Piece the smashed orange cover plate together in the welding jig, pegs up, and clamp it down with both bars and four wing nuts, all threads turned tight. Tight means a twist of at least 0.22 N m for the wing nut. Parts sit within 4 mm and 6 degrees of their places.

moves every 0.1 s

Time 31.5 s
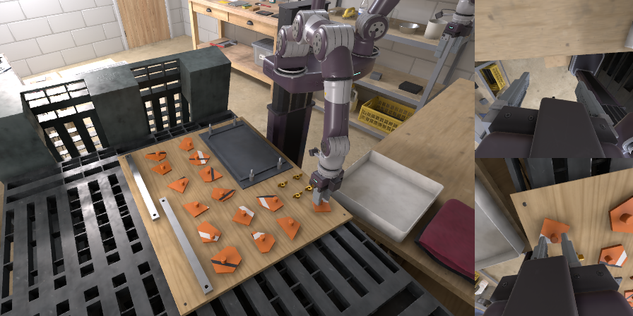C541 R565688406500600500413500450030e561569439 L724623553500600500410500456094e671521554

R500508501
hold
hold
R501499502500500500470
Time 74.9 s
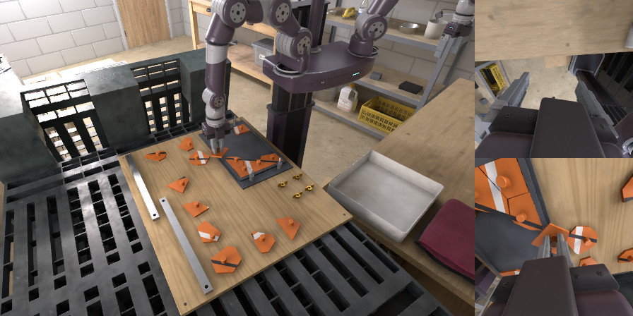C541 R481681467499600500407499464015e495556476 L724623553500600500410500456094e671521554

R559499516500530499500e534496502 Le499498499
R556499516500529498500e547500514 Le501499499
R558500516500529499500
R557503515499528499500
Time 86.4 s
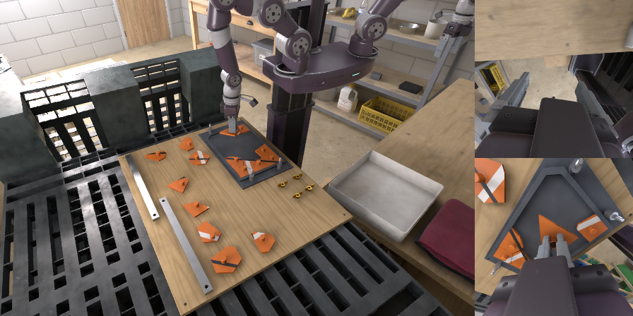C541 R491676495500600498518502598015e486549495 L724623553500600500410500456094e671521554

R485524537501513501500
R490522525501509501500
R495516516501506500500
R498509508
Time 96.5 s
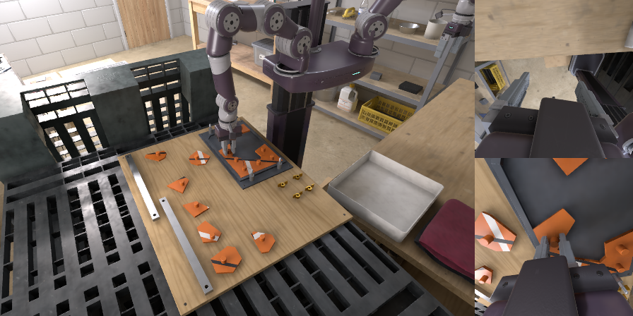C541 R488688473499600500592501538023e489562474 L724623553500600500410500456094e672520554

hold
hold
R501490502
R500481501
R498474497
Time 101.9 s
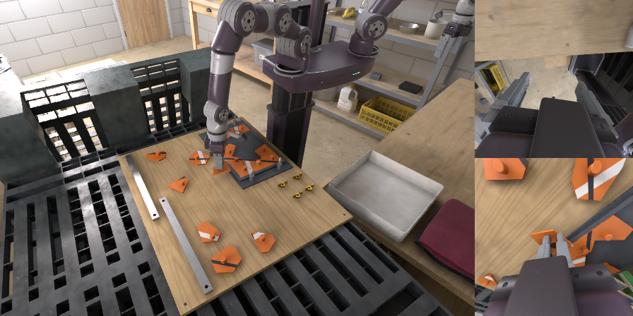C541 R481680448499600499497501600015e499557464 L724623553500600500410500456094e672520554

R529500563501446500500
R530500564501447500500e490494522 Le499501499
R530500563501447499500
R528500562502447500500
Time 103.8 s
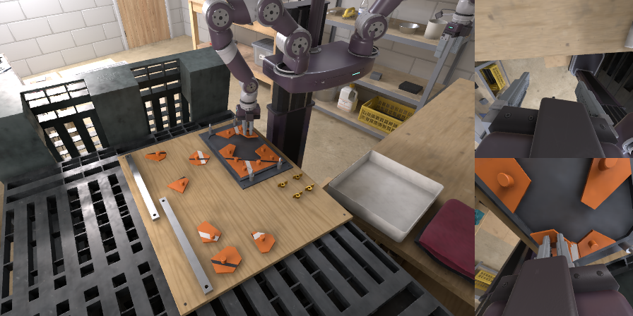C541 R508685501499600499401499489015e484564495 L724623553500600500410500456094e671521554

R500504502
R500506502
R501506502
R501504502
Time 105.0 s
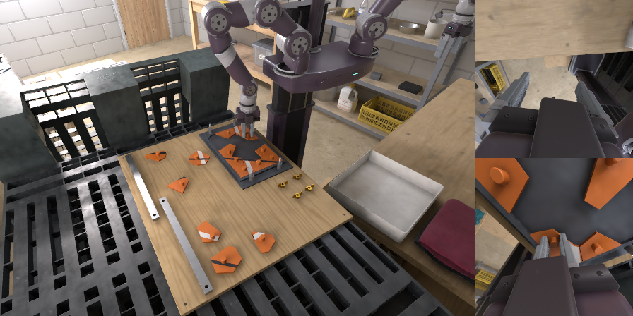C541 R508689502500600499401500489024e482568497 L724623553500600500410500456094e671520554

hold
hold
hold
hold
R500491501
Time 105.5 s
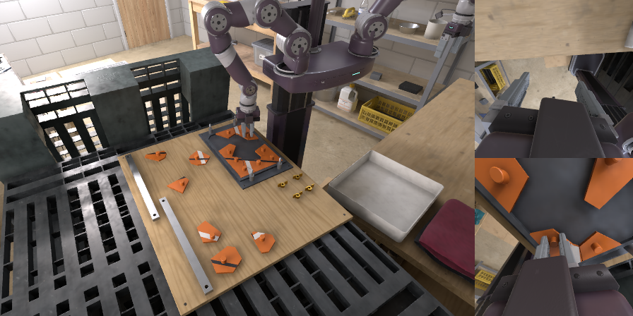C541 R508689502500600499401500489023e482568497 L724623553500600500410500456094e671521554

R500482501
R497475498
R494472494
R488478486500501500500
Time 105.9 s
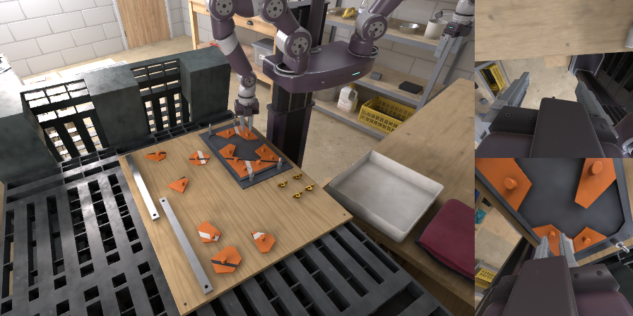C541 R506678500500600499401500489023e487556496 L724623553500600500410500456094e671521554

R482488479
R474496470500502500500
R467499463
R463499458499502500500
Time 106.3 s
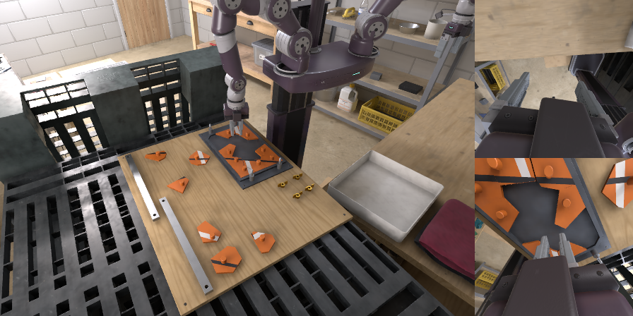C541 R494676486500600500400500491023e492550486 L724623553500600500410500456094e671520554

R461499455499502500500
R459499453499502500500e506506481 Le499501499
R459499452499502500540
R460499452499502500540
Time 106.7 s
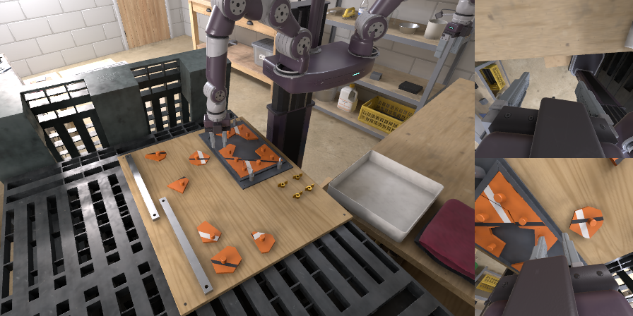C541 R479676469500600500400500494033e494552478 L724623553500600500410500456094e671521554

R459499452499503500533
R459499452
R459499453499502501500
R462499456499502501500
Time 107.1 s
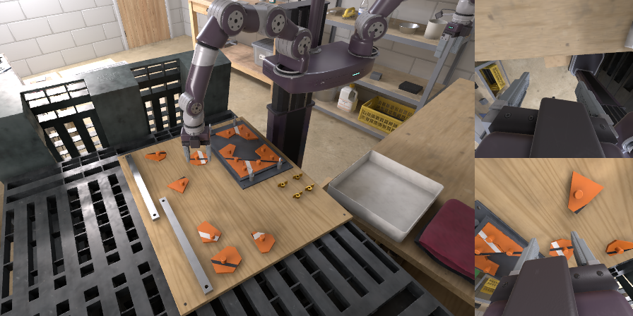C541 R459676447500600500400500498066e491560470 L724623553500600500410500456094e671521554

R465500460499502501500
R471500467499502501500
R478500475
R485500484
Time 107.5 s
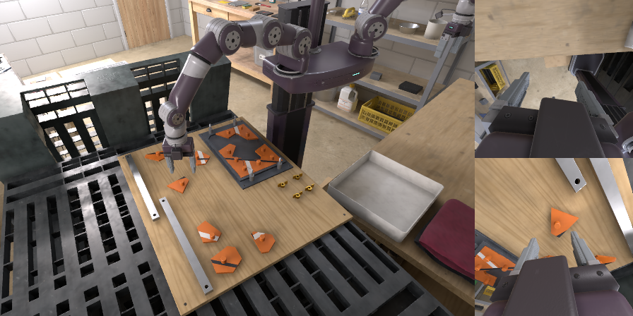C541 R448676434500600501400500501066e489571465 L724623553500600500410500456094e671521554

R491500491
R496499496
hold
hold
hold
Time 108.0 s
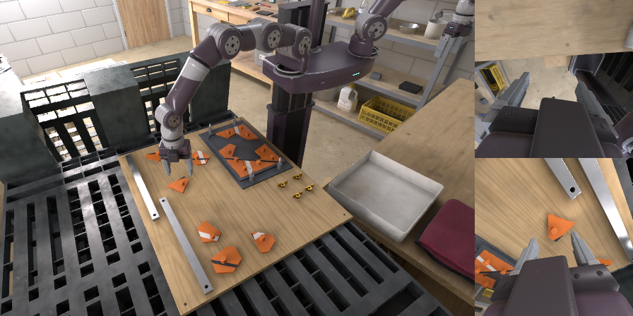C541 R445676431499600500400499501066e489575464 L724623553500600500410500456094e671521554

hold
R500511502500501500464
R500522502
R500526502
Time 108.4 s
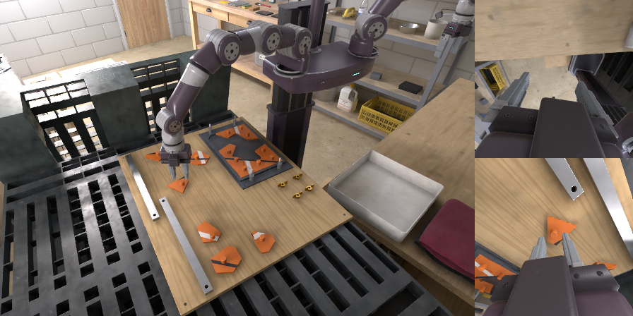C541 R445680431499600500400499501034e488579464 L724623553500600500410500456094e671521554

R500522501
R501518501
R501515501
R501509502
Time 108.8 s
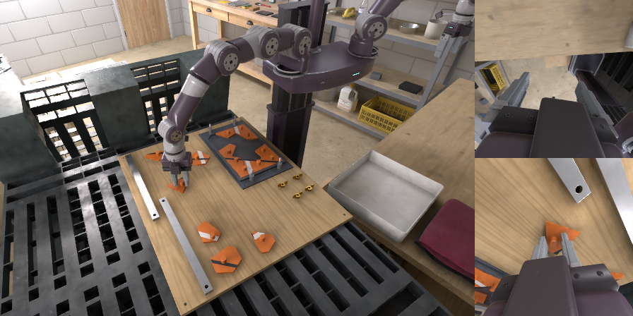C541 R445690431500600500400500501030e487586463 L724623553500600500410500456094e671521554

hold
hold
R500498501499500500470
hold
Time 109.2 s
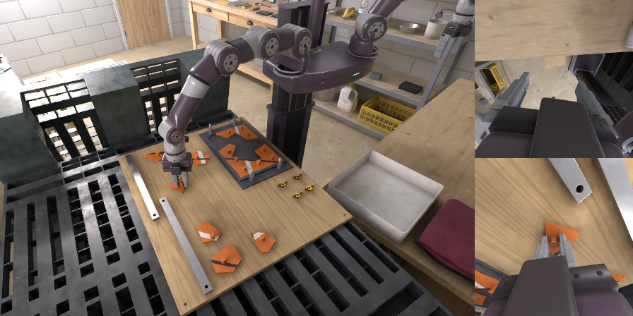C541 R445690431499600500400499501015e487587463 L724623553500600500410500456094e671521554

hold
hold
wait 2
R501492503
R503485505500501500500
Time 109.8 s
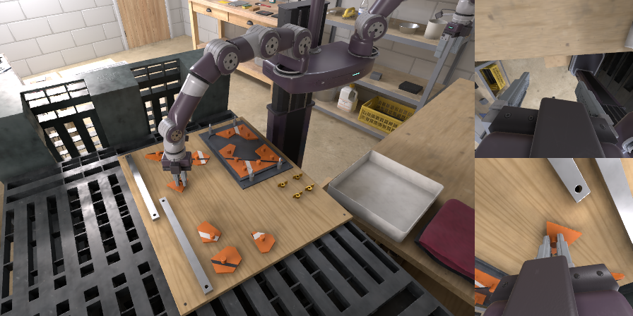C541 R445688432499600499400499502015e487586463 L724623553500600500410500456094e671521554

R507480511500503500500
R511481519500504500500
R517487530501507500500
R523494539501510499500
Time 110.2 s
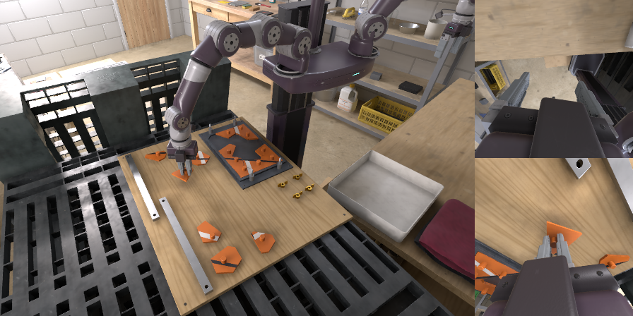C541 R451682441499600500400499510015e488573466 L724623553500600500410500456094e671521554

R529498548500512499500
R533499555500514499500
R536499560501515499500
R536499561501516499500
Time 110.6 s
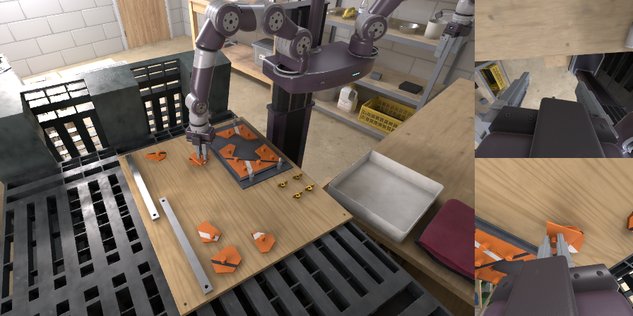C541 R465682463499600499404499529015e489562475 L724623553500600500410500456094e671521554

R535500558501515500500
R532501553501514500500
R526504544501511499500
R520506534500509499500
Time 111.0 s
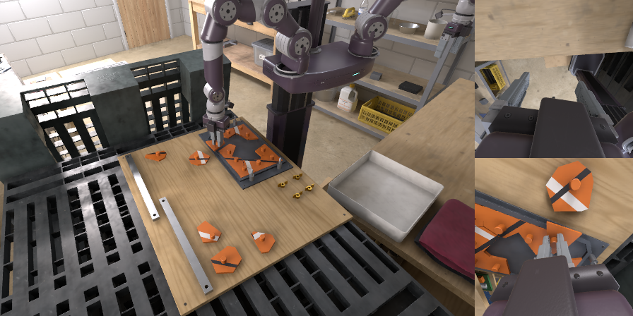C541 R477683482499600500411499546015e488557485 L724623553500600500410500456094e671521554

R514507523500506500500
R509505515500503500500
R505502508
R502500503500501500500
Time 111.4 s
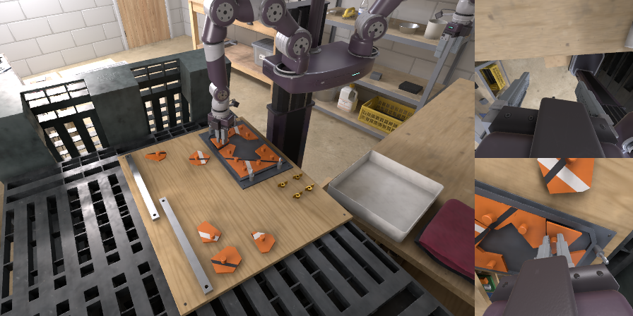C541 R481685487499600500413499550015e486559489 L724623553500600500410500456094e671521554

hold
hold
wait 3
R501501501500500499500
R501503501
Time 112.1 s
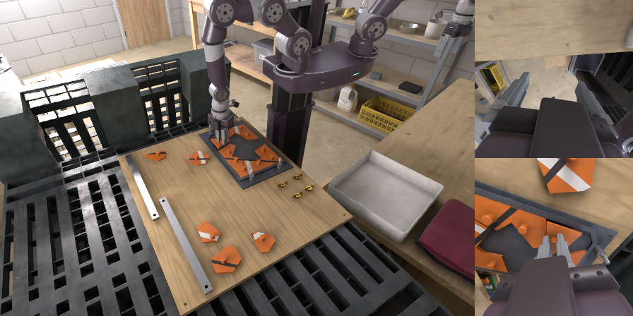C541 R481686487500600500414500551015e486559489 L724623553500600500410500456094e671521554

R500505501e494506497 Le499500499
R500506501
R500505500
R500502498
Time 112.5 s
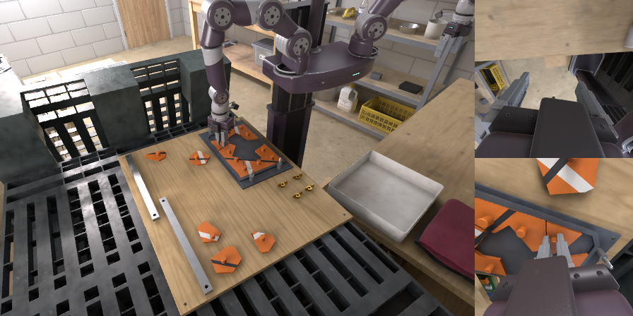C541 R481688487500600500414500551015e484561488 L724623553500600500410500456094e671521554

R500501498
hold
hold
hold
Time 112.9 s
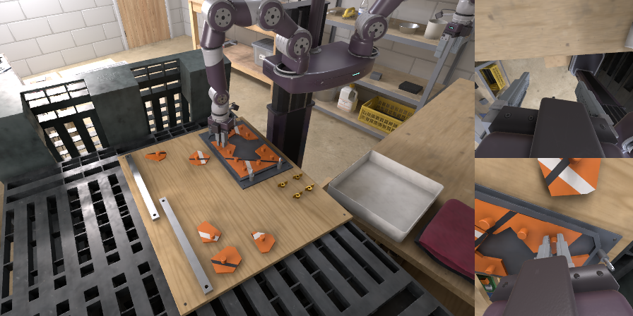C541 R481688486500600500414500551015e484562487 L724623553500600500410500456094e671521554

hold
R500500501500500500510
R500500501500500500508
hold
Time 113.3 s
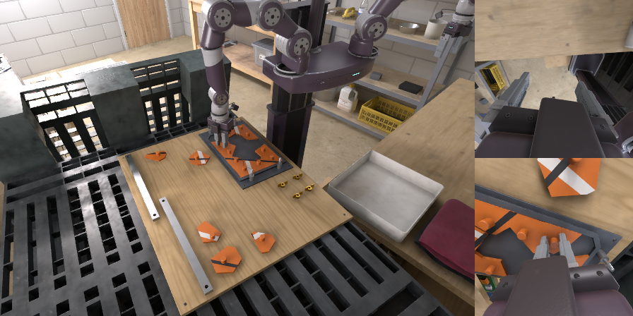C541 R480689486500600500414500551023e484562487 L724623553500600500410500456094e671521554

hold
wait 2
R501490501
R501481499
R502473494
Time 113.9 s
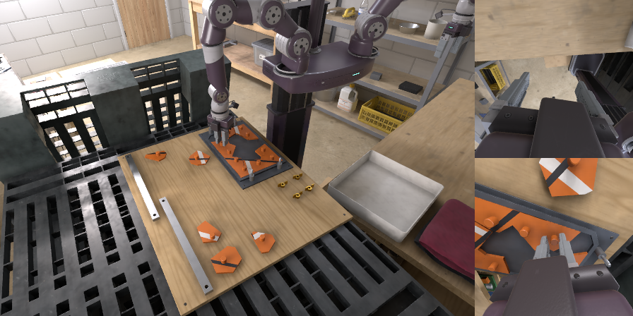C541 R481685486500600500414500551023e486558487 L724623553500600500410500456094e671521554

R504470488
R506476484
R506486482e517490490 Le498499499
R504494486
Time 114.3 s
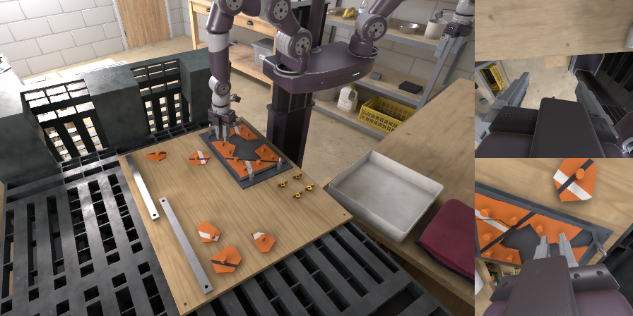C541 R483675479500600500414500551023e493550484 L724623553500600500410500456094e671521554

R503498491
R502500497499500500500
R501500500
hold
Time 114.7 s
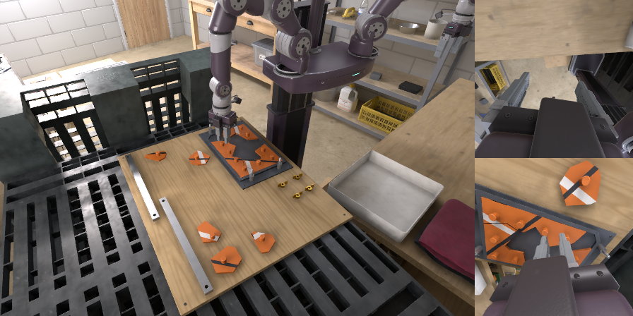C541 R483675476500600500414500551023e495550483 L724623553500600500410500456094e671521554

hold
B501499501
B507493505
B518484512
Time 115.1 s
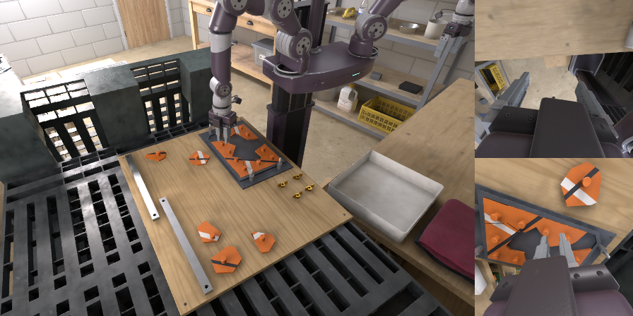C541 R483675475500600499413500550023e495550481 L723623554500600500410500455094e671521554

B527476517
B529474518
B523479514
B512489507
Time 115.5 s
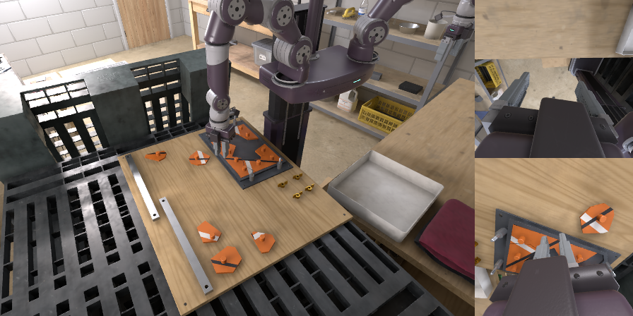C541 R482676453500600501411500546023e494549463 L718622542501600501413501451094e667521544

hold
hold
hold
hold
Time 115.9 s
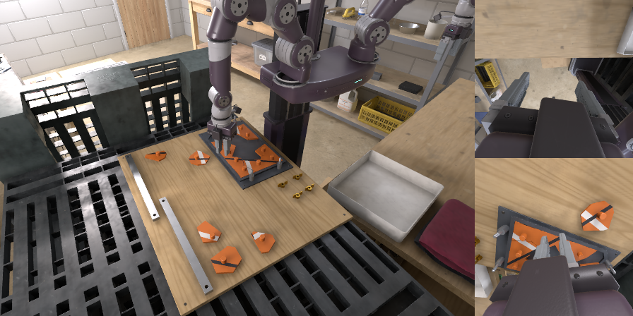C541 R483674456499600499411500546023e495548463 L719624547500600499413500451094e667521544

hold
hold
hold
hold
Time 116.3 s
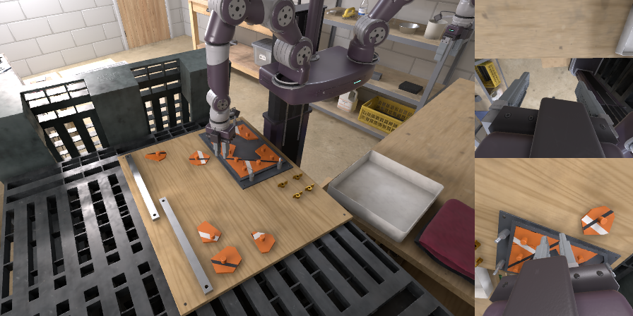C541 R482675454500600500411500546023e494549463 L718623544500600500413501451094e667521544

R502499505
hold
R502502499500501500500
R504502495500502500500
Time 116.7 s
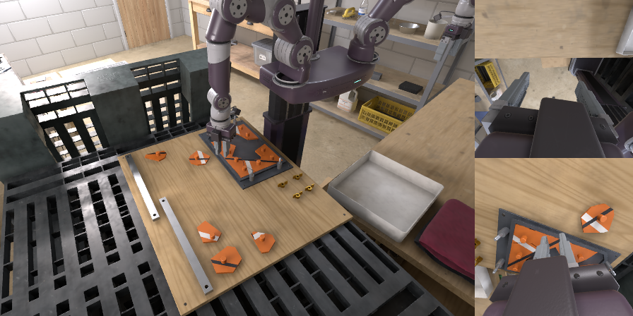C541 R483675454500600500411500546023e494549463 L718623545500600500413500451094e666521544

R507501487499505500500
R510499478499509500500
R515499467499514500500
R519500457499518499500
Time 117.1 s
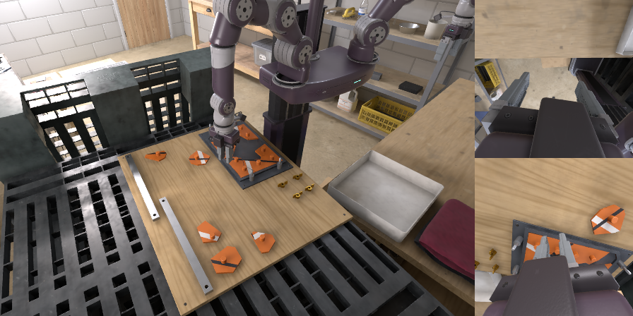C541 R487675445499600500418500557023e498549455 L718623545500600500413500451094e667521544

R522500447499521499500
R524499441499523500500
R526499437499525500540
R527499436499525499540
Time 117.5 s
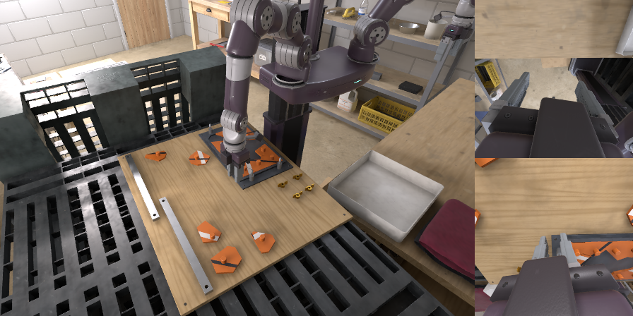C541 R496675420499600500441500581042e510551440 L718623545500600500413500451094e666521544

R527499437499525499524
R527499437499525499500
R526499439499524499500
R525499443498523499500
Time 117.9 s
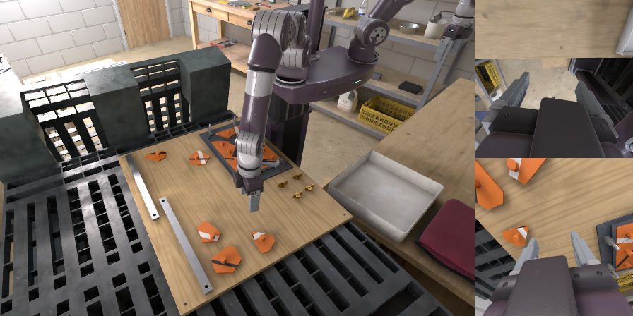C541 R506675393500600501473499596066e521558429 L718623545500600500413500451094e666521544

R522500451498520500500
R518501461499516500500
R513502472499511499500
R508502483498507499500
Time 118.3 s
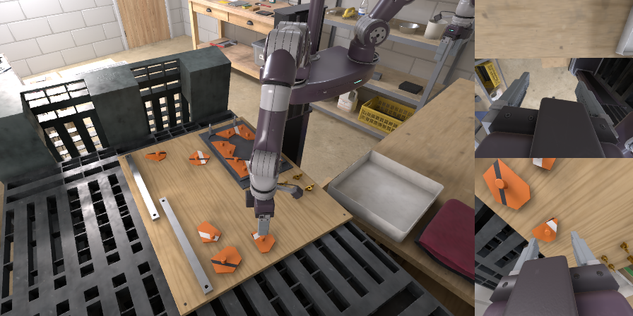C541 R513675375500600500497500600066e527566422 L718623545500600500413500451094e666521544

R504501492499504500500
hold
hold
hold
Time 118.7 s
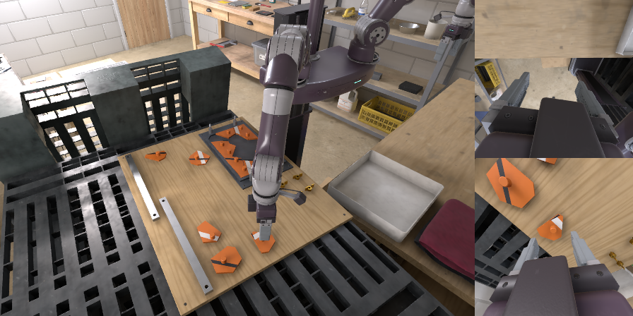C541 R514676372500600500501500600066e528568421 L718623545500600500413500451094e666521544

R501499502499500500500
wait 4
R500500503
hold
hold
hold
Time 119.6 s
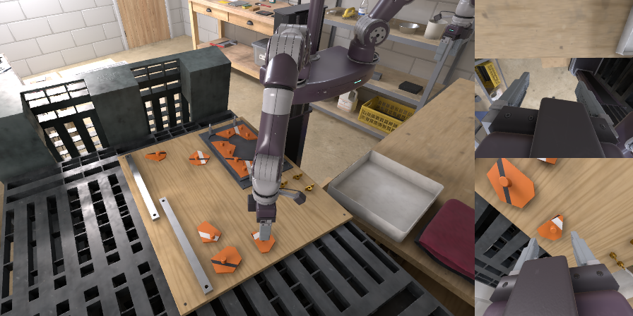C541 R514676372500600499501501600066e528568422 L718623545500600500413500451094e666521544

R500512502500500500464
R499524502
R499527502
R500522502
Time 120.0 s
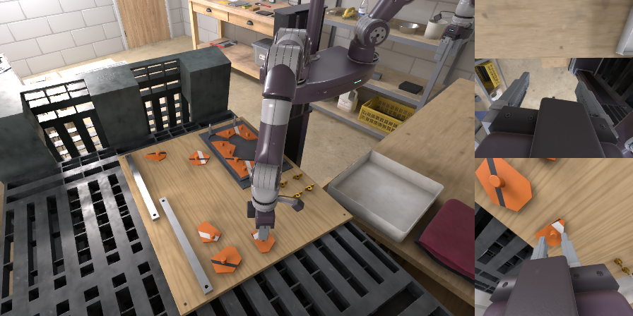C541 R513684372500600500501500600031e527574420 L718623545500600500413500451094e666521544

R500518503500500501500
R500515503
R501509503
hold
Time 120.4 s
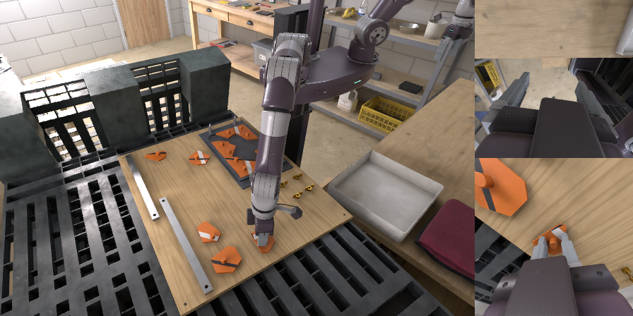C541 R513690372499600500501500600030e527580419 L718623545500600500413500451094e666521544

hold
R501499502500500500470
hold
hold
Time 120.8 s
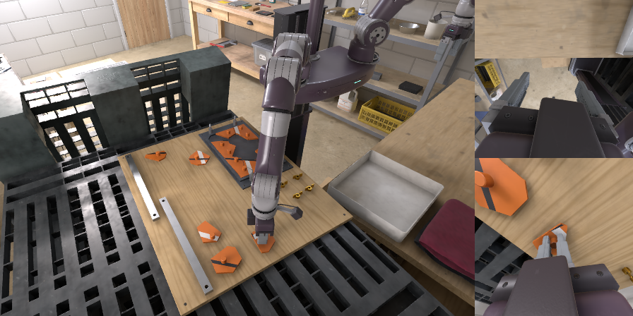C541 R513690372499600500501500600015e527580419 L718623545500600500413500451094e666521544

R500500503
hold
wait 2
R500490507499498500500
R500480513499496500500
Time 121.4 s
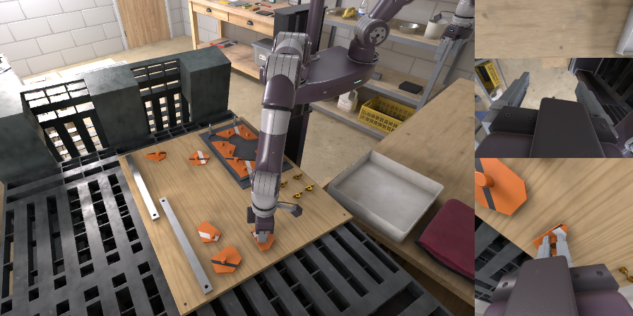C541 R513688373499600499499501600015e527578419 L718623545500600500413500451094e666521544

R499469521500494500500
R498464531501490500500
R497469543501486500500
R497479552501483500500
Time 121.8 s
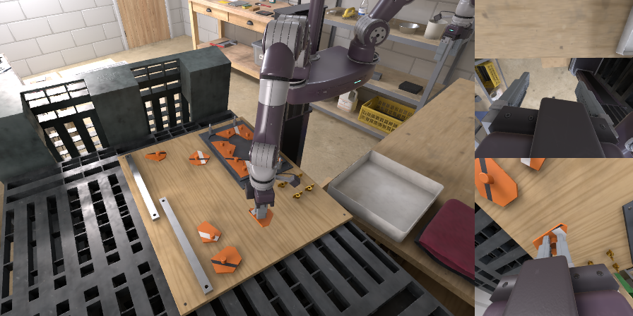C541 R512675387499600499482501598015e526561426 L718623545500600500413500451094e666521544

R496489560501480500500
R496496564501478500500
R496500567501478500500
R496500567501478500500
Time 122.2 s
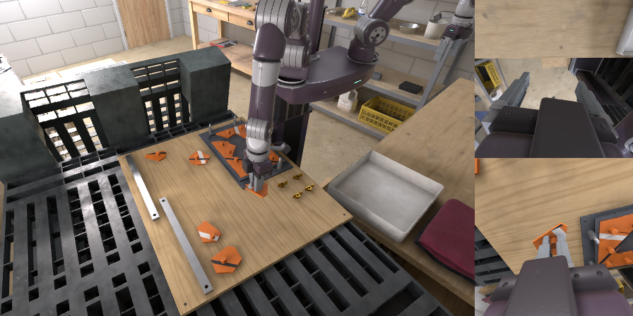C541 R511674414499600499453501588015e522550435 L718623545500600500413500451094e666521544

R497500562501479500500
R497500558501481500500
R497501559501481500500e488501525 Le497498496
R497501563501479500500e492503538 Le497498494
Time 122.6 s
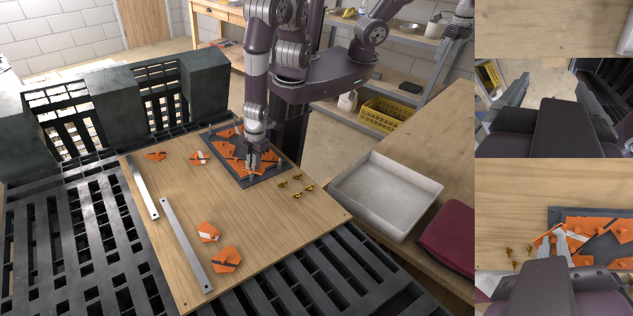C541 R510674438499600499430500571015e516547445 L718623545500600500413500451094e666521544

R496503563500478500500e488505536
R496507560501480500500e480510527
R496515552501483501500e476518519 Le497498495
R497523543501486501500
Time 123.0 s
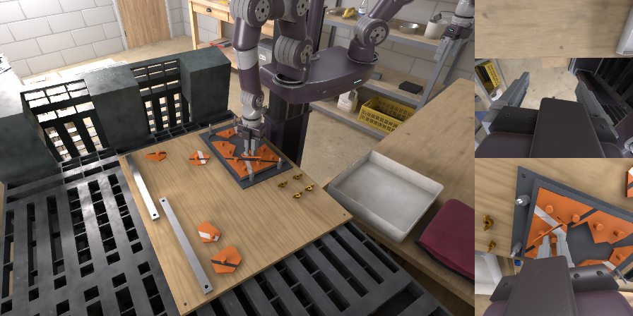C541 R510679461500600498413501549015e508551460 L718623545500600500413500451094e666521544

R498524532501489501500
R499520522501493501500
R500513513501496501500
R500506507
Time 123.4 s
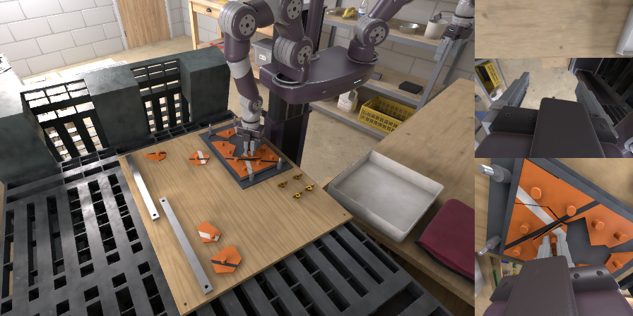C541 R509686468500600500409500541015e500560464 L718623545500600500413500451094e666521544

hold
hold
hold
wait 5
R500500501
